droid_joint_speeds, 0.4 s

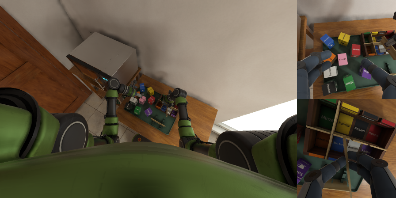R joints -6 -3 92 34 -85 97, 443 -138 129, -1 -10 -99, -5 -99 10, 0, tips 0 -7 144, 12 8 146, -12 9 146. L joints 6 -7 116 55 -107 52, 470 116 295, 47 -36 -81, -60 -80 0, 58, tips 0 38 146, 12 -37 146, -12 -37 146. Torso joints 795. Base. Head 5 66. Camera 92 5 1017, 40 4 -91, 9 -100 0

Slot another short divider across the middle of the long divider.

[0.14, 0.17, -0.28, -0.07, 0.38, 0.39, 1.00, 0.000, 0.000, 0.000, 0.000, 0.000, 0.000, 0.000, 0.000, 0.000, 0.00, 0.00, 0.01, 0.00, 0.00, 0.00, 0.54, 0.000, 0.000, 0.000, 0.000, 0.000, 0.000, 0.000, 0.000, 0.000, 0.000, 0.000, 0.000, 0.000, 0.00, 0.00]
